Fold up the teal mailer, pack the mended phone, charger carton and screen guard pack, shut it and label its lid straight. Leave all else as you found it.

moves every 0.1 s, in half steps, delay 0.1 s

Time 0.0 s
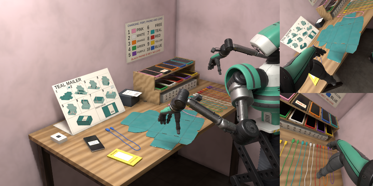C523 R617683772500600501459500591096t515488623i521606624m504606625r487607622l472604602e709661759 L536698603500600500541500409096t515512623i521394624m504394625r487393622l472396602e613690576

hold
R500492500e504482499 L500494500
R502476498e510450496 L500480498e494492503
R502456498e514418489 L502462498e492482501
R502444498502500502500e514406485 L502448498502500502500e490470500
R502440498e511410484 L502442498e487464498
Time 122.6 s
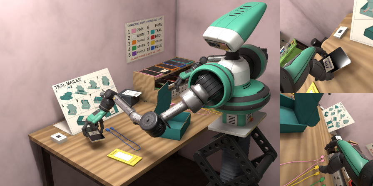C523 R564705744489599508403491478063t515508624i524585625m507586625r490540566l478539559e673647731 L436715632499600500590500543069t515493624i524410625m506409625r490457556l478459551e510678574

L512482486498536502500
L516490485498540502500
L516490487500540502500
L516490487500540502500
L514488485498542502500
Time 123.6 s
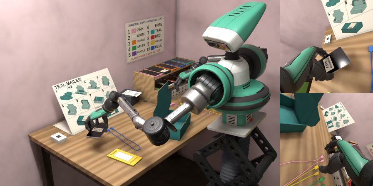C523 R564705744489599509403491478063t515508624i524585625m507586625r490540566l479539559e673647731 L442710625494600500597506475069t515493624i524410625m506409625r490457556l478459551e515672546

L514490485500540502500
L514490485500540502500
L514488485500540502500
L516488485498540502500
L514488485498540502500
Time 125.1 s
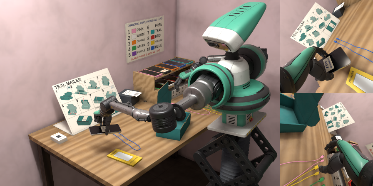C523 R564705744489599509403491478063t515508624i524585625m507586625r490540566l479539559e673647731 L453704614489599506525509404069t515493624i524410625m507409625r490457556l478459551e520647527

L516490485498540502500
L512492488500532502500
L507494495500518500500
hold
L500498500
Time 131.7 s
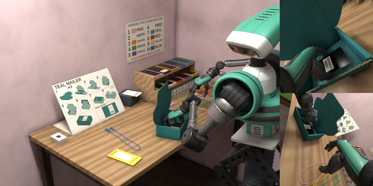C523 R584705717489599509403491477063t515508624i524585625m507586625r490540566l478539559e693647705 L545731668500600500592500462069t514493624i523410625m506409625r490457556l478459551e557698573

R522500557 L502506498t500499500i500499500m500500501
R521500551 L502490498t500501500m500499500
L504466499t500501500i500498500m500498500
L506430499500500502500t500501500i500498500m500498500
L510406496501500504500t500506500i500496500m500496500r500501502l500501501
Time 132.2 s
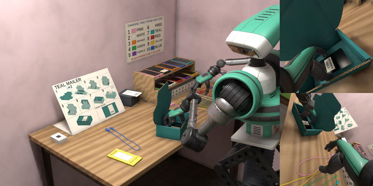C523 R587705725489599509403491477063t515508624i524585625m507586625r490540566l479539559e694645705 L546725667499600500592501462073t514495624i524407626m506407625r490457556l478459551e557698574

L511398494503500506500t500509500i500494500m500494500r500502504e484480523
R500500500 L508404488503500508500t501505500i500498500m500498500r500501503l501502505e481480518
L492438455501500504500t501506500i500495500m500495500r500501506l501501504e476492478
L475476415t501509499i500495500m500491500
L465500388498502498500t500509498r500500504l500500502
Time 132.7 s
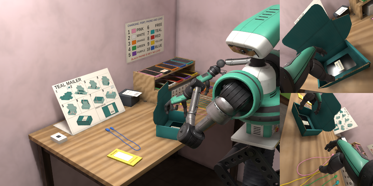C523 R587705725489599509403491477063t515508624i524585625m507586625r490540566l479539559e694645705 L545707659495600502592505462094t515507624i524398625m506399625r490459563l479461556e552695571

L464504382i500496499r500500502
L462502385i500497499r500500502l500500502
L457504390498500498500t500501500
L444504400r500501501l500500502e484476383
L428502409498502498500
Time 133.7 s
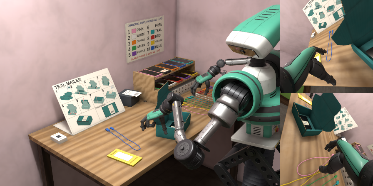C523 R587705725489599509403491477063t515508624i524585625m507586625r490540566l479539559e694645705 L509709616498600501591502459096t515512623i524394624m506394625r490460566l479461559e545685524

L385498467500500500500
L387500467500500500500
L387500467
L387500469500500500500
L387500469500502500500
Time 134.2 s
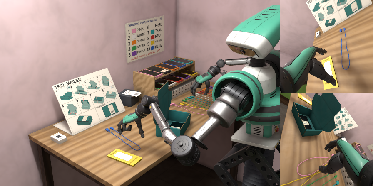C523 R587705725489599509403491477063t515508624i524585625m507586625r490540566l479539559e694645705 L480709609499600500591501459096t515512623i524394624m506394625r490460566l479461559e540680523

L385500467
L385502467
L387502467500500500500
L389502468
L387502469
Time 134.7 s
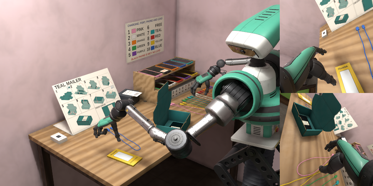C523 R587705725489599509403491477063t515508624i524585625m507586625r490540566l479539559e694645705 L452709601501600500591500458096t515512623i524394624m506394625r490460566l479461559e534676531

L394502472498500500500
L432502481
hold
hold
L502498502
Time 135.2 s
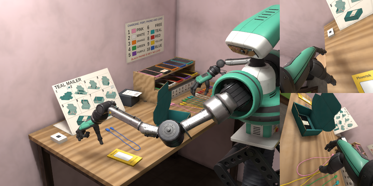C523 R587705725489599509403491477063t515508624i524585625m507586625r490540566l479539559e694645705 L437709597501600500591499458096t515512623i524394624m506394625r490460566l479461559e529672540

hold
B502502498
B507509492
B515519484
B523530475
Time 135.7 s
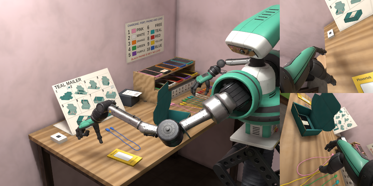C523 R587705725488599509403491479063t515508624i524585625m507586625r490540566l479539559e692645702 L434708600500600499590500456096t515512623i524394624m506394625r490460566l479461559e524672541

B531538468
L491508497 B537544462
B541548458
B542551456
B542551456
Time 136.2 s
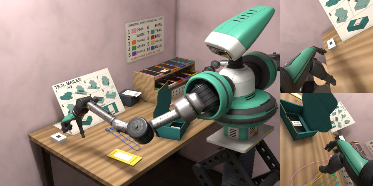C523 R576705724490599510401491492063t515508624i524585625m507586625r490540566l479539559e679645688 L408709620500600500583500444096t515512623i524394624m506394625r490460566l479461559e490672550

B540548459
B536543463
B530536469
B523527476
B514517485
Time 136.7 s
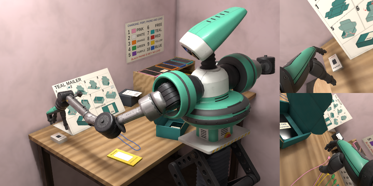C523 R566705724492599511400492504063t515508624i524585625m507586625r490540566l479539559e664645676 L387710642501600499576499435096t515512623i524394624m506394625r490460566l479461559e461672562

hold
hold
hold
hold
hold
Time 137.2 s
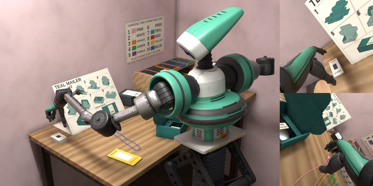C523 R567705724492599512401491505063t515508624i524585625m507586625r490540566l479539559e663645675 L386709644500600500575500434096t515512623i524394624m506394625r490460566l479461559e458672563

hold
hold
hold
hold
hold
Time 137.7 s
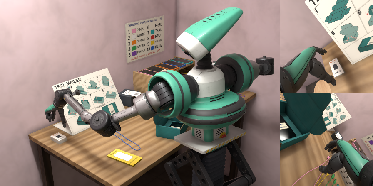C523 R566705724492599511401491505063t515508624i524585625m507586625r490540566l479539559e663645675 L386709643500600499575500434096t515512623i524394624m506394625r490460566l479461559e458672563

L498532498
L496564499500502500500
L497582496
L498568498
L500544498
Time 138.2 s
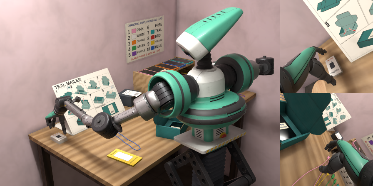C523 R566705724492599511400491505063t515508624i524585625m507586625r490540566l479539559e663645675 L385723643500600499575499433096t515512623i524394624m506394625r490460566l479461559e460675564

hold
hold
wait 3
L498498500
hold
L500498502
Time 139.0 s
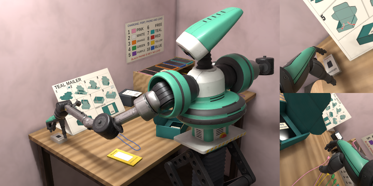C523 R566705724492599511400491505063t515508624i524585625m507586625r490540566l479539559e663645675 L385725643500600500575500434096t515512623i524394624m506394625r490460566l479461559e461676565

hold
hold
hold
L502516500
L502532498
L502538498
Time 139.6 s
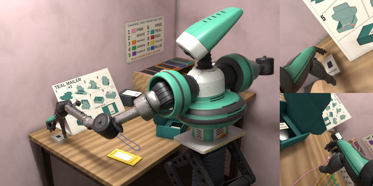C523 R566705724492599511401491505063t515508624i524585625m507586625r490540566l479539559e663645675 L385727643500600499575500433096t515512623i524394624m506394625r490460566l479461559e461676565

L500528500
L502516500
hold
hold
hold
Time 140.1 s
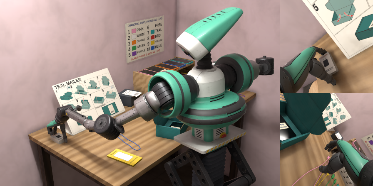C523 R566705724492599511401491505063t515508624i524585625m507586625r490540566l479539559e663645675 L386732643500600500575500433096t515512623i524394624m506394625r490460566l479461559e462677566

Lt500495501i500505501m500506500
Lt500489501i500511501m500512500
Lt500489501i500512500m500512500
Lt500487500i500511500m500512500
Lt500494500i500502500m500502500
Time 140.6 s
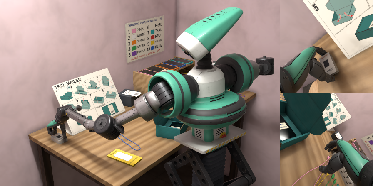C523 R566705724492599511400491505063t515508624i524585625m507586625r490540566l479539559e663645675 L386732643500600500575500433078t515500624i524408625m506407625r490460566l479461559e462677566

Lt500493501i500503501m500503500
Lt500484501i499507501m500507500r500500497l500500497
Lt501477500i499512501m500512499
Lr500500497
Lt501478499m500512499r500500497l501500498
Ll501499498
Lr500500497l501499498
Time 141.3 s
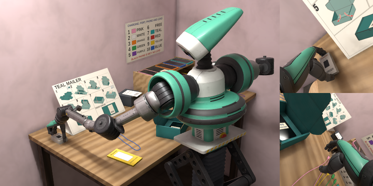C523 R566705724492599511401491505063t515508624i524585625m507586625r490540566l479539559e663645675 L386732643500600500575500433075t515498624i523408626m506408625r490460561l479460555e462677566

Lr500500497l500500498
Lt500483500i500509500m500509499r500500498l500500499
Lt500494500i500503500m500503500r500500501
Lt500501500i500499500m500499500l500500501
Lt500501500i500498500
Lt500501500i500498500m500498500
Lt500502500i500498500m500498500
Lt500506500i500494500m500494500r500500501l501500501
Lt500510499i500490499m500489500r500500503l500500502
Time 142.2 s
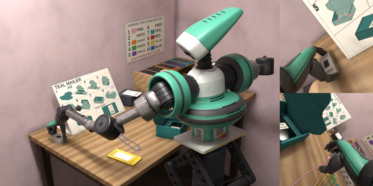C523 R566705724492599511401491505063t515508624i524585625m507586625r490540566l479539559e663645675 L386732643500600500575500433082t515502624i524405626m507405625r491460560l479460554e462677566

Lt500509499i500492499m500490500r500499504l500500503
Li500495499
Lr499500502l500500502
Lr499500502
L500496500
L500476500r500500501l500501501
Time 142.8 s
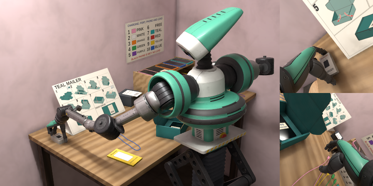C523 R566705724492599511401491505063t515508624i524585625m507586625r490540566l479539559e663645675 L386732643500600500575500433096t515512623i524394624m507394625r490460565l478460558e462677566

L501454504
L512448520
L527454538502498500500
L540466556500496500500
L548476567500496500500
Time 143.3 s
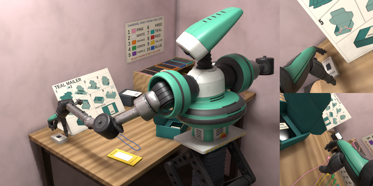C523 R566705724492599512400491505063t515508624i524585625m507586625r490540566l479539559e663645675 L389722648500600500575500434096t515512623i524394624m507394625r490460566l478461559e461676567

L551484572500496500500
L548490569500496500500
L535516549
L519540527
L507538507
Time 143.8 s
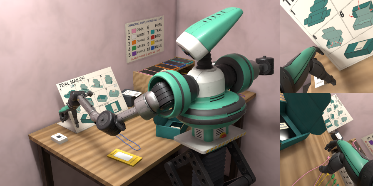C523 R566705725492599511400491505063t515508624i524585625m507586625r490540566l479539559e663645675 L399721663500600500577500437096t515512623i524394624m507394625r490460566l478461559e464678576

L503516504500500500500
hold
hold
Li500499500
L500508500
L500524498
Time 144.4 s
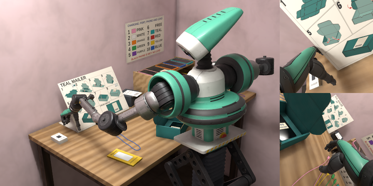C523 R566705724492599511401491505063t515508624i524585625m507586625r490540566l479539559e663645675 L400725664500600500577500437096t515512623i524395624m507394625r490460566l478461559e465678576

L502536498
L502534500
L500524500
hold
hold
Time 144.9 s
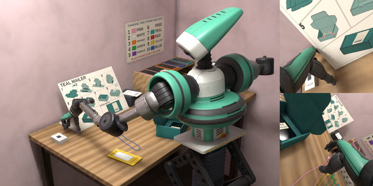C523 R566705724492599512401491505063t515508624i524585625m507586625r490540566l479539559e663645675 L400731663500600500577500437096t515512623i524395625m507394625r490460566l478461559e466680577

L502500502
Lt500495501i500506501m500506500
Lt500489501i500512501m500511500
Lt500489501i500510500m500512500
Lt500488500i500506499m500512500
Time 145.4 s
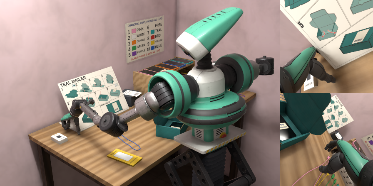C523 R566705724492599512400491505063t515508624i524585625m507586625r490540566l479539559e663645675 L400732663500600501578500437082t515502624i523407626m507404625r490460566l478461559e466680577

Lt500489500i500507499m500511500
Lt500497500i500501500m500502500l501500500
Lt500490500i500506500m500505500r500500498l501500499
Lt500498500i500503500m500502500r500499500l501500500
Lt500496500i500502500m500503500r500499500
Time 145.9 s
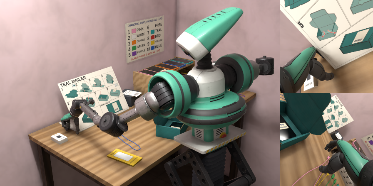C523 R566705724492599512400491505063t515508624i524585625m507586625r490540566l479539559e663645675 L400732663500600501578500437060t515489625i523414626m506415625r490460565l479461559e466680577

Lt500502500i500501500r500500501l500500501
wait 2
Lt500507500i500494500m500494500
Lt500512500i500489500m500488500
Lt500515500i500484500m500484500
Lt500515499i500486499m500485500
Lt500510498i500492498m500490500
